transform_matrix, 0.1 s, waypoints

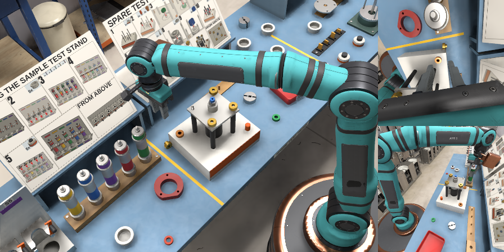R 687 159 202, -8 0 -100, 97 -23 -8, 32. Camera 134 782 1216, 35 -49 -80, -86 -50 -7
matrix: 0.232 0.969 -0.083 0.687 0.973 -0.233 0.001 0.159 -0.018 -0.081 -0.997 0.202; gripper: 0.032

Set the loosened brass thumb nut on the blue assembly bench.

matrix: 0.501 0.861 -0.086 0.690 0.865 -0.501 0.025 0.159 -0.022 -0.086 -0.996 0.144
